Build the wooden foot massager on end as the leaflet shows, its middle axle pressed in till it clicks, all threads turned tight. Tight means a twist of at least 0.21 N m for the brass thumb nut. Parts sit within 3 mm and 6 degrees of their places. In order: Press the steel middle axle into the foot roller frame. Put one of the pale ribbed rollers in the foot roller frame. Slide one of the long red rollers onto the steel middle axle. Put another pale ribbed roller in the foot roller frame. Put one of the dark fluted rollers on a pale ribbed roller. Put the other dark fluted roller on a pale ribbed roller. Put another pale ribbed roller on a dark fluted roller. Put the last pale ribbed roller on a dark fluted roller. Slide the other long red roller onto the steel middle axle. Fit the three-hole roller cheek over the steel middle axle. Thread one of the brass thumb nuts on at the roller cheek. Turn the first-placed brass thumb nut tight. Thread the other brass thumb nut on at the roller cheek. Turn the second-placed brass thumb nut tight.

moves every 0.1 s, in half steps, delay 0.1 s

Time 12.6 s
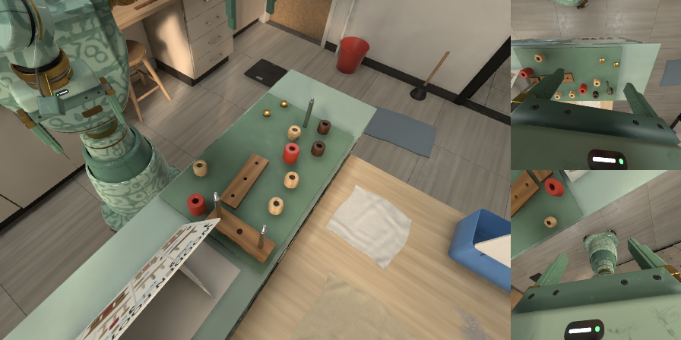C558 R423602332501600499424500436110e352548317 L501587414500600500576500565110e478556478

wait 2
B503499502
B506498504
R500500498 L500500498 B509497506
B511495507
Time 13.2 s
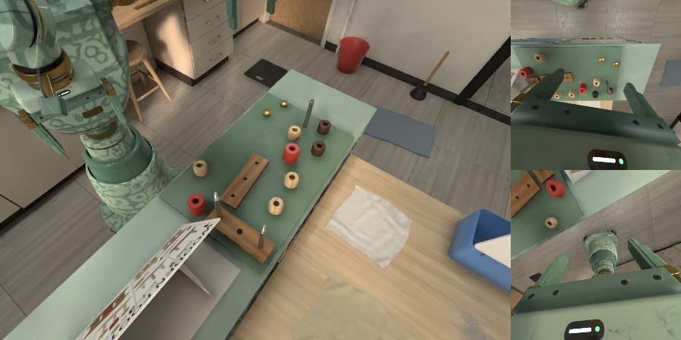C558 R424601331501600499424500435110e353548316 L501587414500600500576500565110e479556478

B514494509
B517494510
B519493512
B521492513
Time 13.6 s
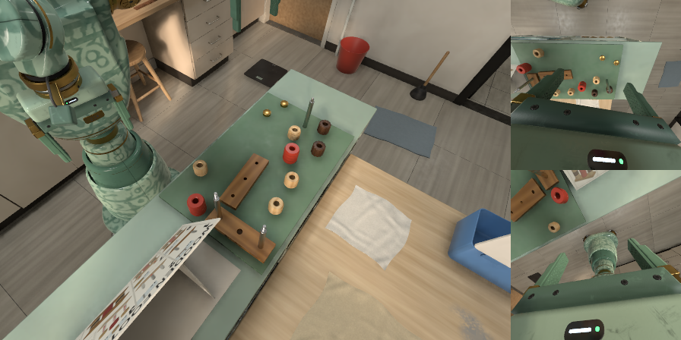C558 R429601327501600499426500433110e358548311 L503587411500600500574500567110e479556475

B523491515
B525491516
B526490516
B527490517
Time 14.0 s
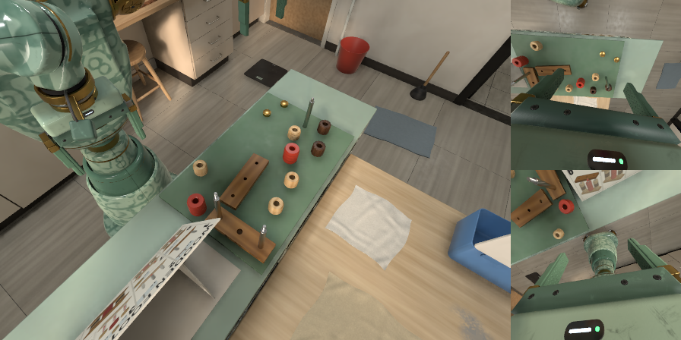C558 R437601320501600499429500430110e366548301 L508587408500600500571500571110e481556471

B528490518
B528490518
B529489518
B529489518
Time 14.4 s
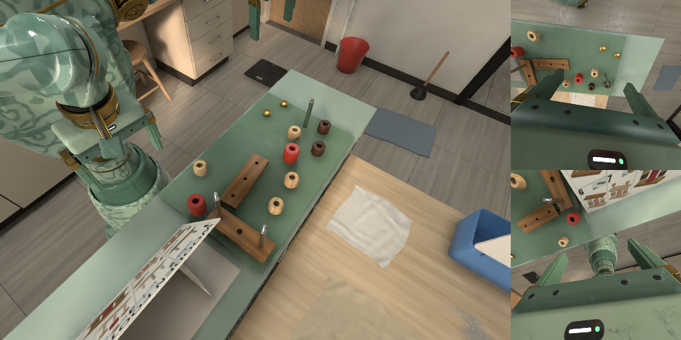C558 R447602313501600500433500426110e377548291 L513587404500600500567500574110e483556466

B528490518
B527490517
B526490517
B525490516
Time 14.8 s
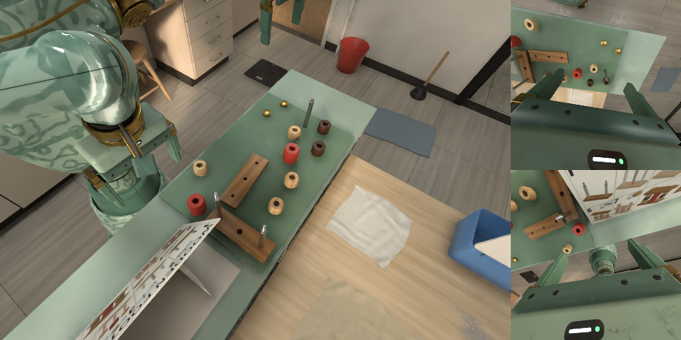C558 R457602306501600500436500423110e388548280 L518587401500600500563500578110e485556460

B524491515
B522492513
B520493512
B517494511
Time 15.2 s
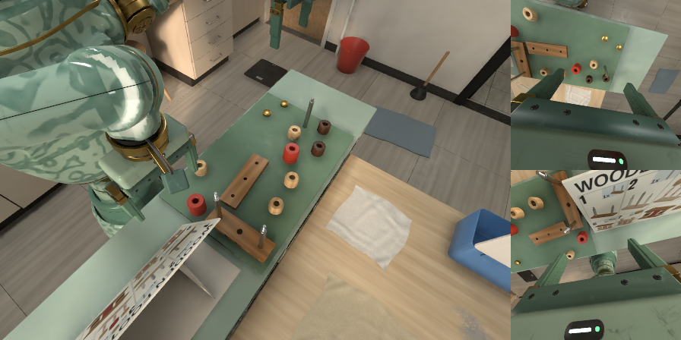C558 R466602301501600500440500420110e398548272 L523588398500600500560500580110e487556456

B514494509
B512495507
B510496506
B507498504
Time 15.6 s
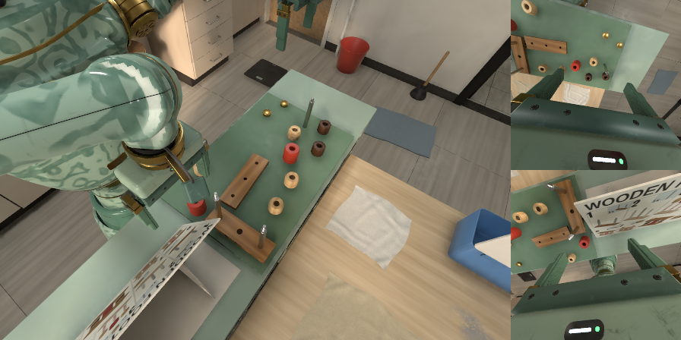C558 R471602298501600500442500419110e405548267 L525587396500600500558500582110e488556453

B503499503
hold
hold
hold
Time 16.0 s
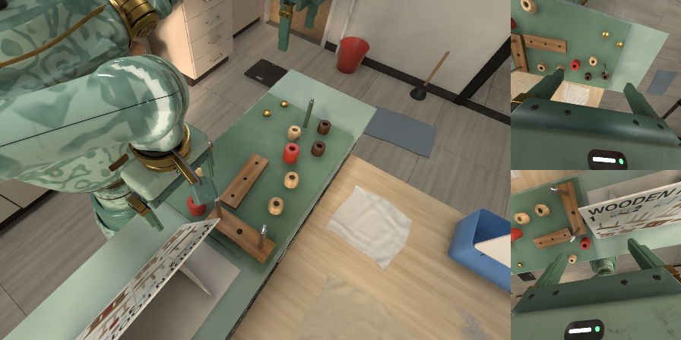C558 R472601297501600500442500418110e407548266 L526587396500600500557500582110e489556453

hold
hold
hold
R490496489500500500470 L501506502501490502460
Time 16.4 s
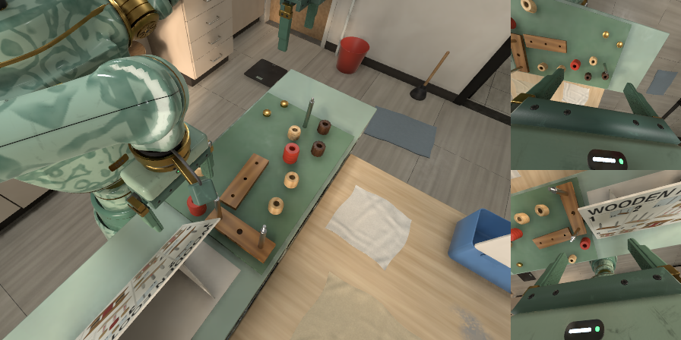C558 R472602297501600500442500418110e407548266 L526587396500600500557500582110e489556453

R481492475 L507516504503478505460
R466488453 L515534508504456507460
R452484435 L520548511504438509465
R441478422 L523558514502426509500
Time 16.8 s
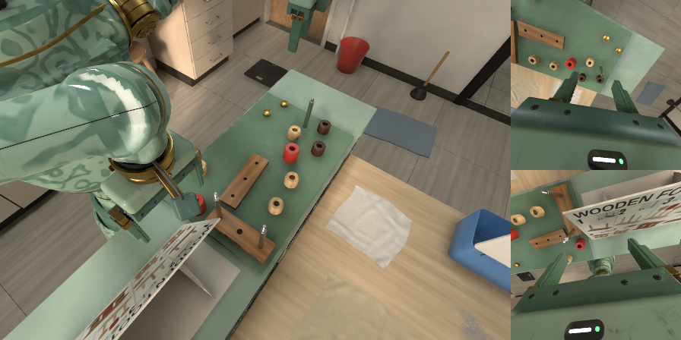C558 R467600290501600500442500418108e402547262 L529593397495600502537500593047e489556452

R438476417 L525562514501420506500e509530506
R439478420 L527564515499418504500e508536510
R444480425 L530564513499418504500e505538512
R458484445 L530562513497418505500e503536513
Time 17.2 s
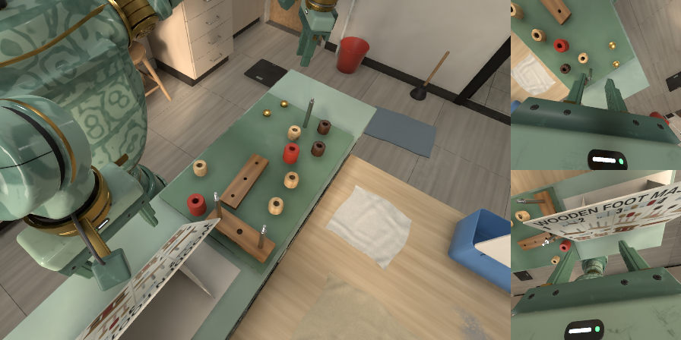C558 R455596274501600500442501418080e387546253 L534606400490599498480500598036e491561453

R474490465 L528562513494418509500e503534511
R487494485 L528562513489420512500e501536515
L528562513484422515500e498538518
L528558511475424517500e492540525
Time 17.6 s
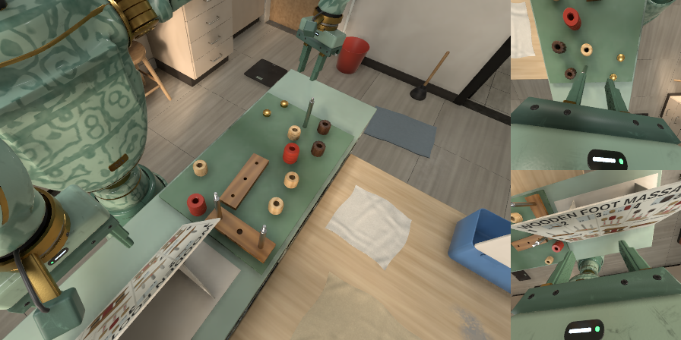C558 R450594267501600500442500418080e380546250 L540619403487598486429500571036e491569455

L526554510469426517500
L525550508463432516500
L523542508462440511500
L517530506468456507500
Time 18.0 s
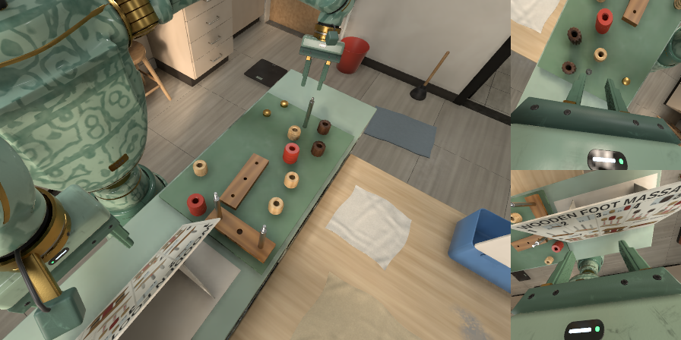C558 R450594267500600499442500418080e380545250 L545631405489590459403500526036e489577461

L510518502477472503500
L504506501
L500500500496496499500
hold
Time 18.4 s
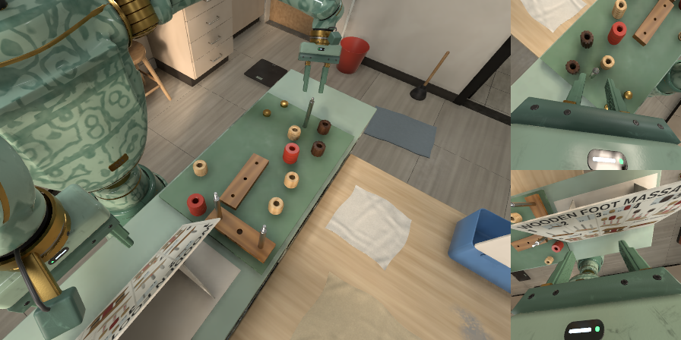C558 R450594267500600499442500418080e380545250 L547635406495584446400500509036e485581466

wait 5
L498498500
hold
hold
hold
L499512494
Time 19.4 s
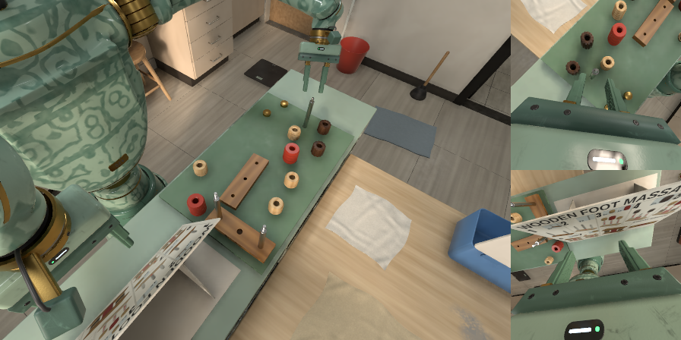C558 R450594267500600499442500418080e380545250 L547634406496584446400500508036e485581466

L499526485
L498546475
L497558468
L498552473
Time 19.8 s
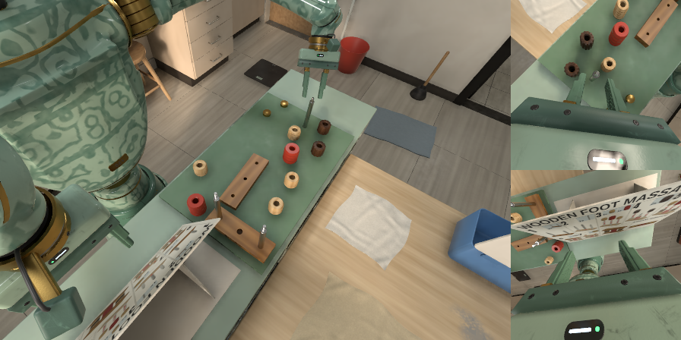C558 R450594267500600499442500418080e380545250 L547640403495584446400500509036e486581464

L498536481
L498518491
hold
hold
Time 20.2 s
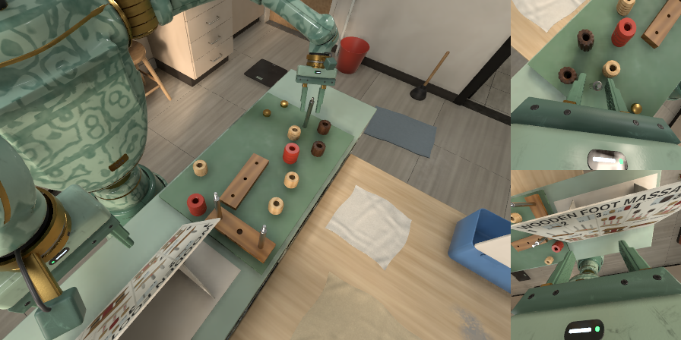C558 R450594267500600499442500418080e380545250 L547648398495584446400500509036e489582462

hold
L500498500500500500464
hold
hold
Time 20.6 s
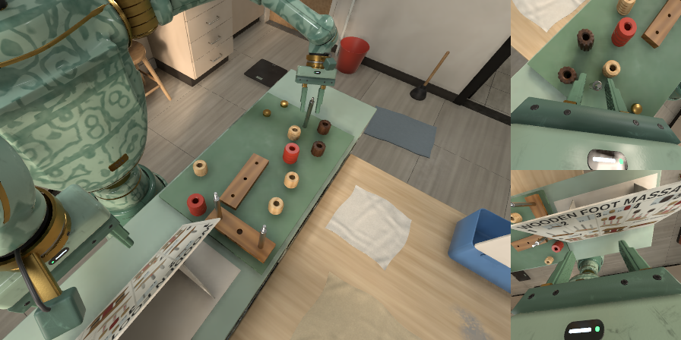C558 R450594267500600499442500418080e380545250 L547648398496584446400500509022e489582462

hold
hold
L498486500
L498470500
R498498500 L497442495500502500500
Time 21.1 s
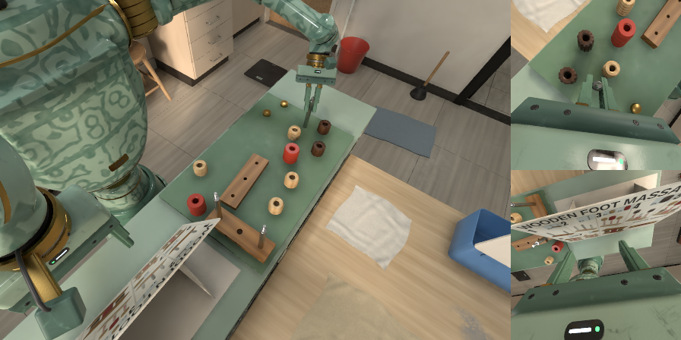C558 R450594267500600499442500418080e380545250 L547646398496584446400500509013e489582462

L493420488500504500500
L481414467500510500500
L472424444500514500500
L461446423500518500500
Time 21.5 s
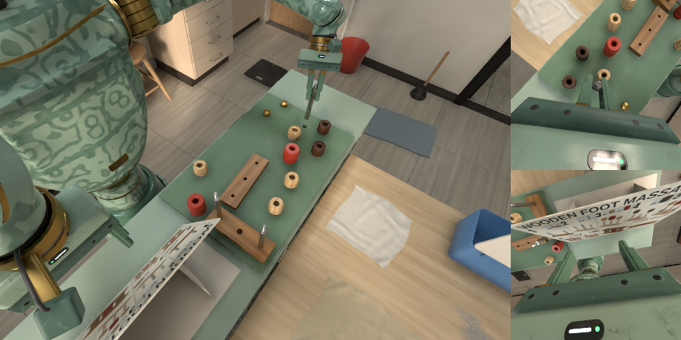C558 R450594267500600499442500418080e380545250 L545631394493584446401500513013e488580463

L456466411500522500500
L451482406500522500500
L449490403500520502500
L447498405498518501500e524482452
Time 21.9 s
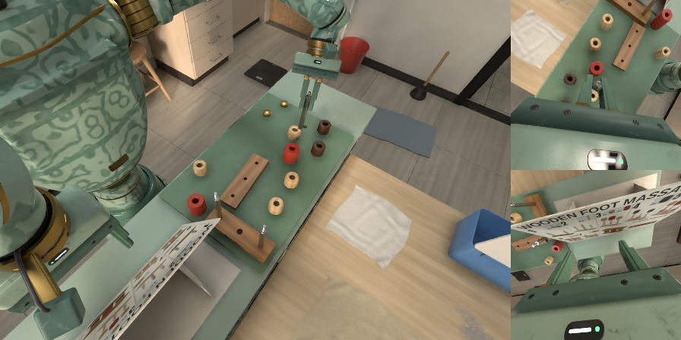C558 R450594267500600499442500418080e380545250 L536625375486584448404500527013e493576456

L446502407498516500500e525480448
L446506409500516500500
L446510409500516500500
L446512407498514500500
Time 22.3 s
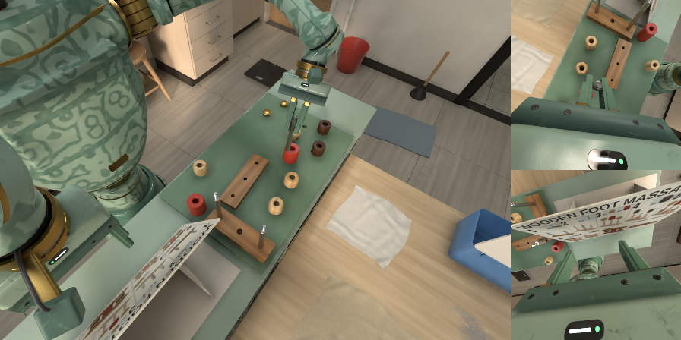C558 R450594267500600499442500418080e380545250 L525626355479584450408500539013e498572445

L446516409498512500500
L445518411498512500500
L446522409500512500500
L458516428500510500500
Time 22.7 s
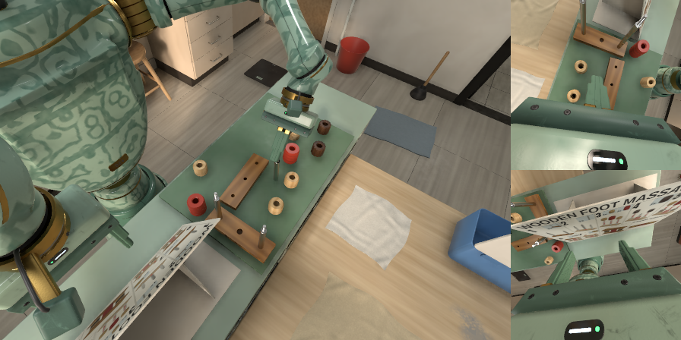C558 R450594267500600499442500418080e380545250 L514630336474584452412500548000e503572430

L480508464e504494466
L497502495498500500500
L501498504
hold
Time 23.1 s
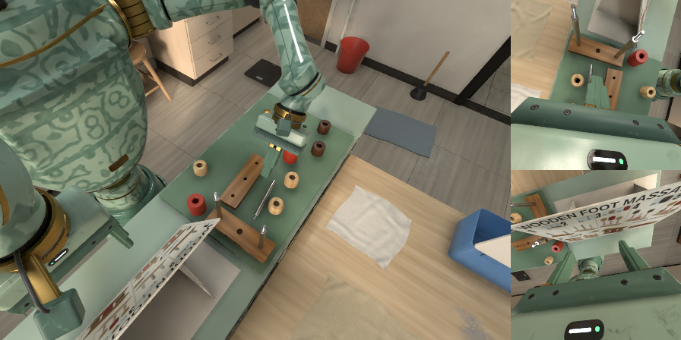C558 R450594267500600499442500418080e380545250 L510632329473584453414500550000e504571422

hold
L499506498505500497528
L497514495510500494500
L496526491519500488500
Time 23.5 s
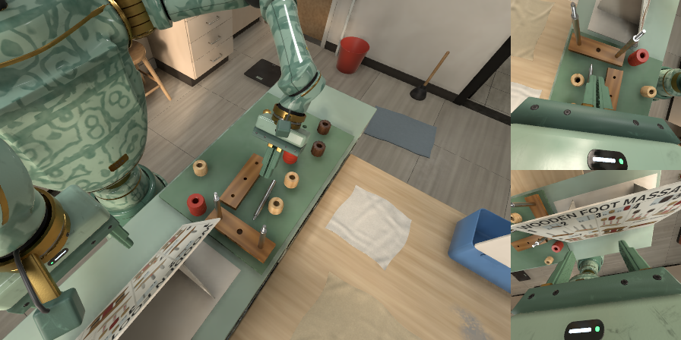C558 R450594267500600499442500418080e380545250 L510632329474585455414500550018e504571421

L495538486529502482500
L494550482538502478500
L494554482541502475500
L494554482541502473500
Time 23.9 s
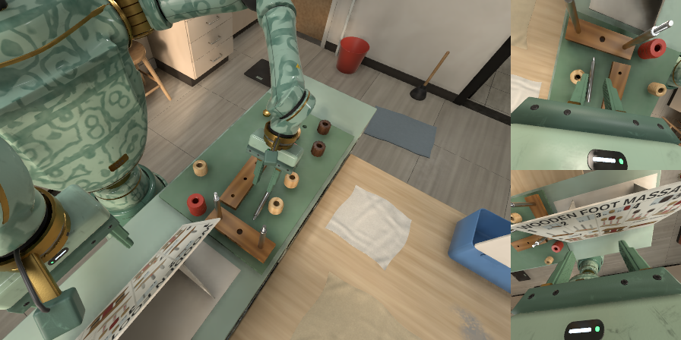C558 R450594267500600499442500418080e380545250 L510640326482594472414499551028e504567409

L494554482541502473500
L494550482539500474500
L494544484534500477500
L495532488522502485500
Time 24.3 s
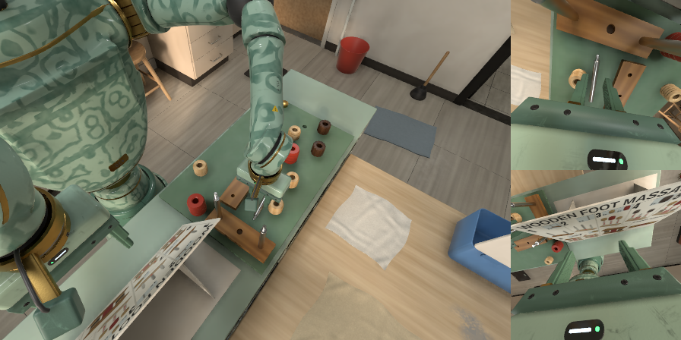C558 R450594267500600499442500418080e380545250 L509652322502600504415500552028e498565386

L496520493514502491500
L499508498507500496500
hold
hold
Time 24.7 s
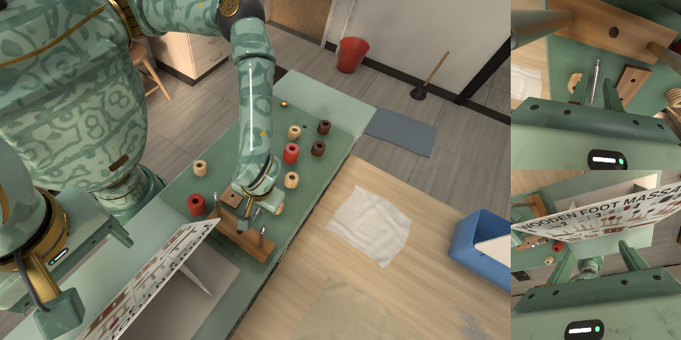C558 R450594267500600499442500418080e380545250 L508656320508599514415499552028e494567376

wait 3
L500500502
L499500504
hold
hold
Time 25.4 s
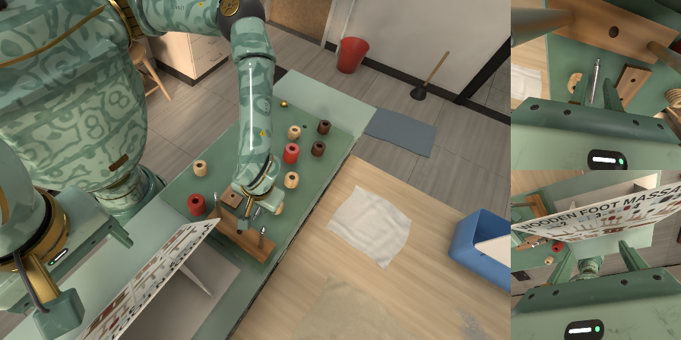C558 R450594267500600499442500418080e380545250 L508656321508599513415500552028e494567376

hold
L500508500
L500520500
L501536502500502498500
L501546504
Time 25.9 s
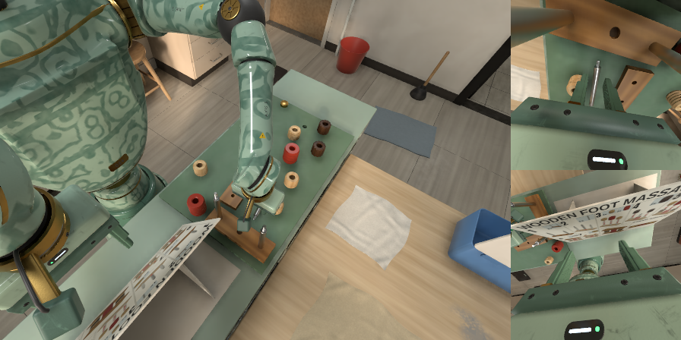C558 R450594267500600499442500418080e380545250 L508659321508599513415500552028e494569376

L500540502
L500528502
L500516500
L500510502
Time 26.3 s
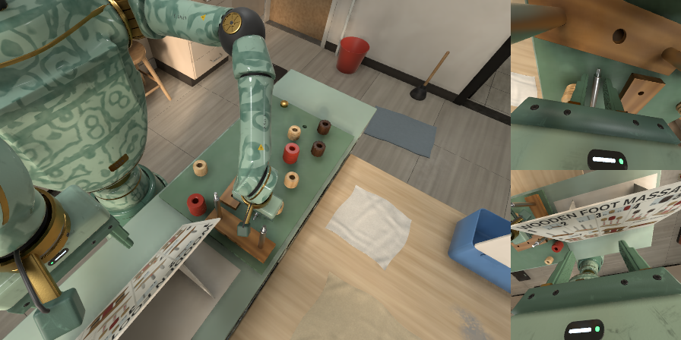C558 R450594267500600499442500418080e380545250 L508666321509599514415500553028e495574374

hold
hold
L500504502
L500502502500500500472
L500500502
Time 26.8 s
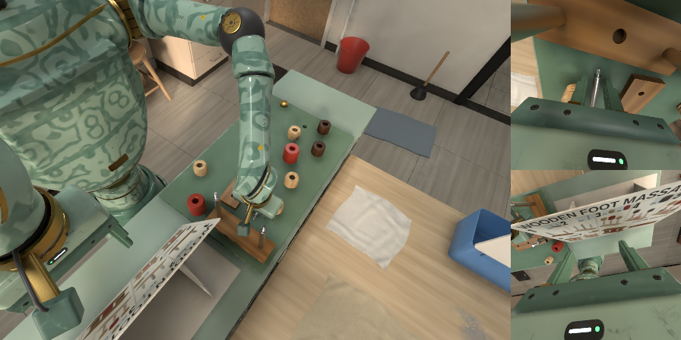C558 R450594267500600499442500418080e380546250 L508666321509599513415500553028e495574374

hold
hold
L500498502
L500486502
L500470500500500500500
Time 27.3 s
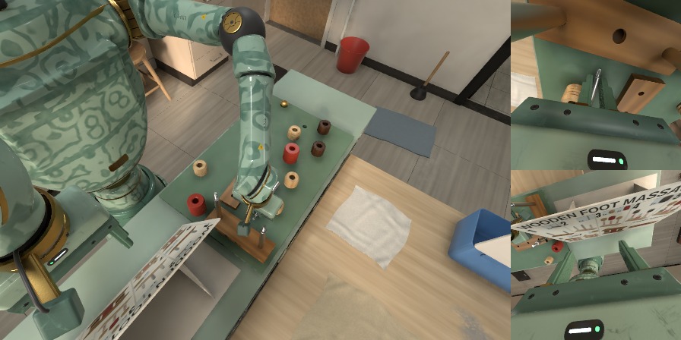C558 R450594267500600499442500418080e380545250 L508666321509599513415500553013e495574375

L500448500498500501500
L498434500493500504500
L497432497483500512500
L495438495470502522500e524476570
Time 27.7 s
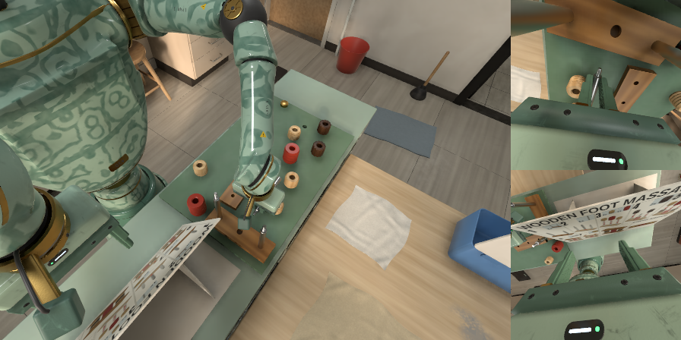C558 R450594267500600500442500418080e380545250 L508657321507599510415501553013e496568378

L493442494458502529500e532492590
L492442492451502531500
L488446489448500535500
L487450485448500535500
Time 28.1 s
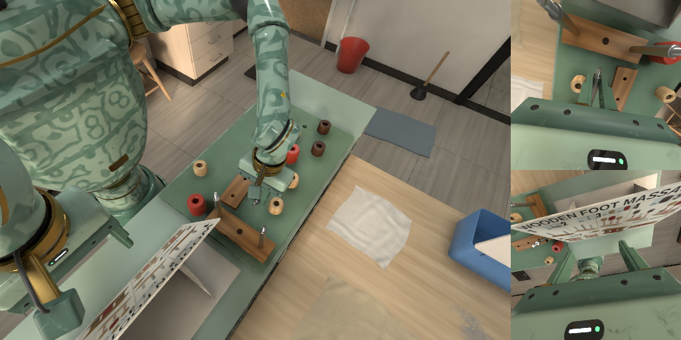C558 R450594267500600500442500418080e380545250 L507645319489598483416500554013e501566395

L486454482448502535500
L486456482446502534500
L484462482446500534500
L480468479446500534500e501598548
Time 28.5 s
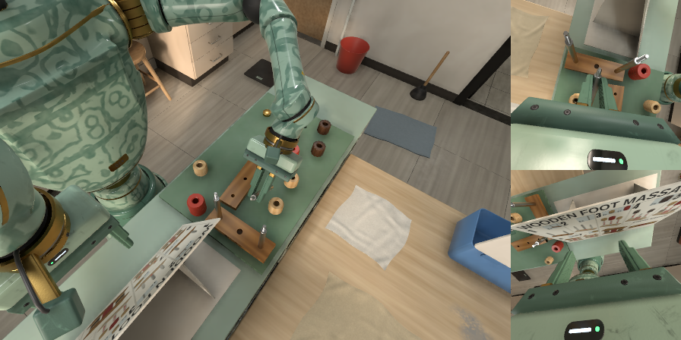C558 R450594267500600500442500418080e380545250 L504635316467580450416500555013e505576412

L479478474448502537500e494620534
L481488475448502537500e483632521
L481500477450500535500e473632508
L482504479453500532500e466620496
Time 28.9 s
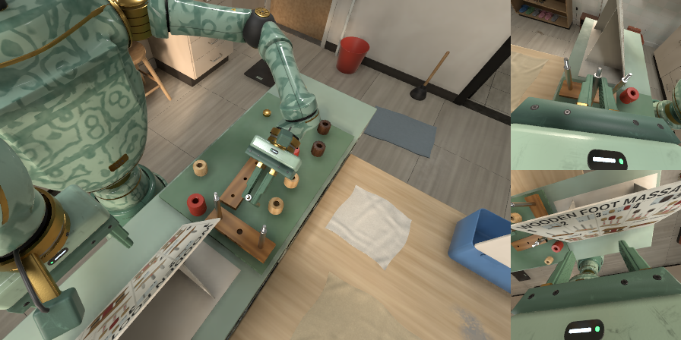C558 R450594267500600500442500418080e380546250 L500631311450546427417500556013e504598419

L485508484465500525500e467592490
L491506487478500515500e476558490
L493502494488498507500e487528495
L496500499e494510499
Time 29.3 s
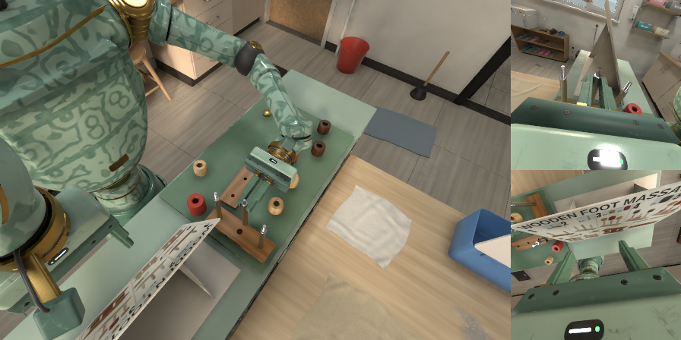C558 R450594267501600499442500418080e380545250 L498632307445518418417500556013e498617418

Le498502500
hold
L496500499
L491502494
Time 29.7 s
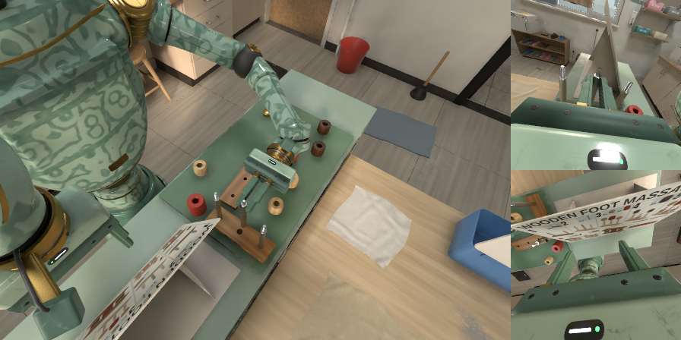C558 R450594267500600499442500418080e380545250 L497632307445515418417500555013e498619418

L488506491e496512491
L488512491e492520490
L491518494e490522491
L495518497e489518493
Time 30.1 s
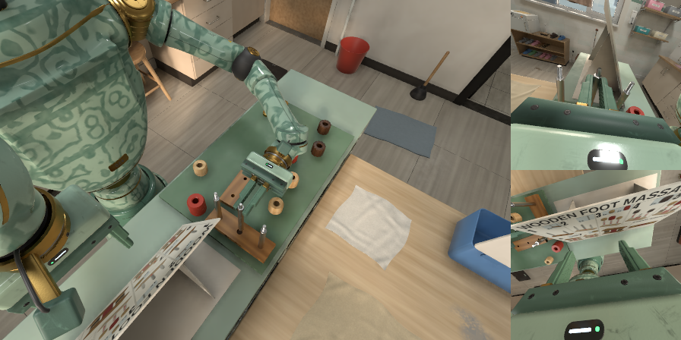C558 R450594267500600499442500418080e380546250 L496634305445515418417500556013e497621416

L498514500e491516494
L498510501e493514496
L500508502e493514496
L500504500
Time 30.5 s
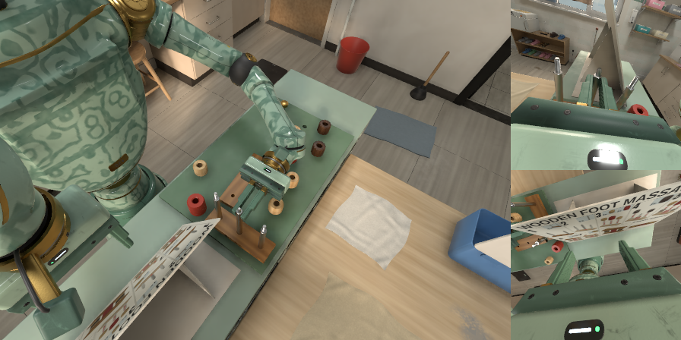C558 R450594267500600499442500418080e380545250 L495637305445516418417500556013e495624415

hold
hold
hold
L498502501
L498504501e495510497
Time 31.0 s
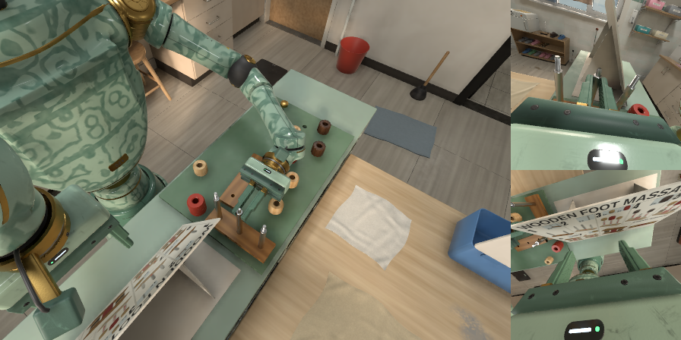C558 R450594267500600499442500418080e380545250 L495638305445515418417500555013e494625415

L498508500e491514494
L500512500e491516494
L500512500e491514494
L498514500e491514494
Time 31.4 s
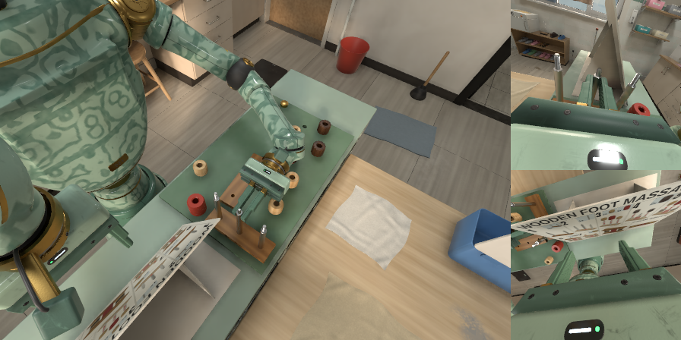C558 R450594267500600499442500418080e380545250 L495639305445515418417500556013e493627414

L498516500e491514494
L498516500e491514494
L499512498e495510495
hold
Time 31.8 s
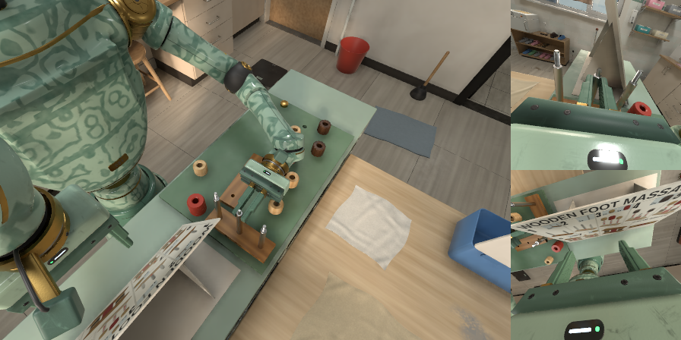C558 R450594267500600499442500418080e380545250 L495640305445515418417501556013e491630414

L498510500
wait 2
L498506500
L500502500
L500498500
L500494500
